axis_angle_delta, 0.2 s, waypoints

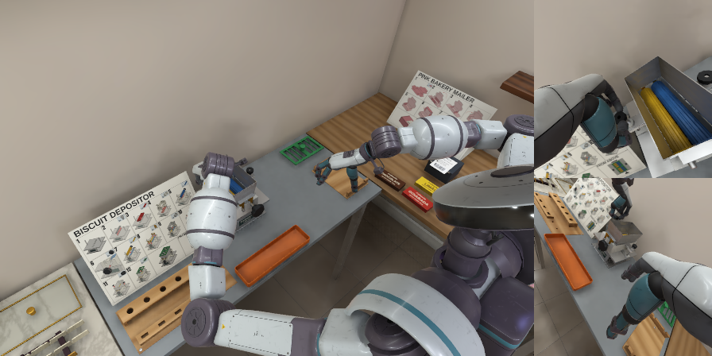R 506 -245 1084, 0 -1 -100, 87 49 -1, 112, tips 21 -9 153, 33 121 156, 9 125 155. L 809 118 1041, -1 0 -100, -100 0 1, 12, tips 25 -35 133, 26 -79 136, 9 -56 79. Base. Camera 27 564 2052, 50 -47 -73, -66 -75 4

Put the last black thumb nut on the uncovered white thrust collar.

right position: -0.1 0.1 0.1; rotation: 0.16 -0.98 0.11 0.1; gripper: 11.2; thumb: 0.0 0.0 -0.1; index: 0.1 0.6 -0.2; middle: 0.0 0.0 0.0
left position: 0.0 0.1 -1.0; rotation: 0.55 -0.83 0.06 0.7; gripper: 0.0; thumb: 0.1 -0.8 -0.3; index: 0.2 0.9 -0.4; middle: 0.0 0.0 0.0
base: 0.0 0.0 0.0
